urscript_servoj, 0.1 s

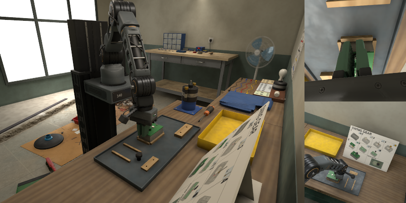R joints 23 45 97 0 37 54, 504 -186 60, 0 0 -100, -97 -23 0, 8. Torso joints 535. Base. Camera 933 -618 432, -62 69 -37, 74 67 2
servoj([0.3955, 0.7921, 1.6974, -0.0007, 0.6488, 0.9415])
rq_move(234)
set_torso([0.535])
set_base([0.000, 0.000, 0.0000])

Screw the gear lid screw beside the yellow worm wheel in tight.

servoj([0.3981, 0.7767, 1.7291, -0.0032, 0.6329, 1.4469])
rq_move(255)
set_base([0.000, 0.000, 0.0006])
